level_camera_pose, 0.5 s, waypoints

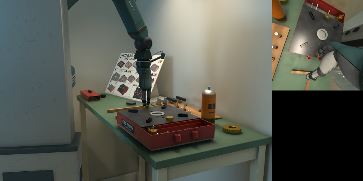R 45 266 1233, 3 80 59, -6 60 -80, 75, tips 15 -1 124, 20 85 126, 6 91 124. Base. Camera 383, 0 19 98, 100 1 0
R511567558503580559494560420075t500500500i500500500m500500500 B500500500

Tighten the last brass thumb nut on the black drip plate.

R517570557538580547450560438095i504529493m497513503
